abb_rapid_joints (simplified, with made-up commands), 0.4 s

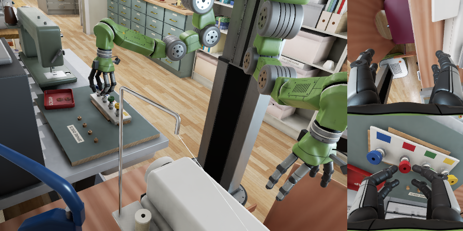R joints 15 -27 83 54 137 131 10, 483 -286 106, 13 4 -99, -32 95 0, 30, tips 18 -23 147, 18 23 147, -18 22 146, -18 -22 146. L joints 53 -17 95 38 114 155 -134, 332 526 181, 0 0 -100, 96 -28 0, 126, tips 18 74 147, 18 -74 147, -18 -74 147, -18 74 147. Torso joints 670. Base. Camera 904 659 625, -58 -63 -52, -78 61 12
T_ROB_R: MoveAbsJ [15.1,-27.0,83.2,54.2,137.0,130.5,10.0], v10, fine, tool0;
T_ROB_R: g_MoveTo 29.8;
T_ROB_R: Set_thumb [18.4,-22.8,147.0];
T_ROB_R: Set_index [18.4,23.0,146.8];
T_ROB_R: Set_middle [-18.4,22.3,146.3];
T_ROB_R: Set_ring [-18.4,-22.4,146.5];
T_ROB_L: MoveAbsJ [52.6,-17.3,95.0,37.7,114.4,154.6,-134.3], v10, fine, tool0;
T_ROB_L: g_MoveTo 126.1;
T_ROB_L: Set_thumb [18.4,74.0,146.6];
T_ROB_L: Set_index [18.4,-74.1,146.5];
T_ROB_L: Set_middle [-18.4,-74.1,146.5];
T_ROB_L: Set_ring [-18.4,74.1,146.5];
Set_torso [670.1];
Set_base [0.0,0.0,0.0];

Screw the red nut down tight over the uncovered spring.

T_ROB_R: MoveAbsJ [16.3,-24.9,85.4,48.1,135.9,137.7,-46.5], v80, fine, tool0;
T_ROB_R: g_MoveTo 29.6;
T_ROB_R: Set_thumb [18.4,-23.4,146.9];
T_ROB_R: Set_index [18.4,22.8,146.7];
T_ROB_R: Set_middle [-18.4,21.8,146.2];
T_ROB_R: Set_ring [-18.4,-22.5,146.4];
Set_base [0.2,0.0,0.0];
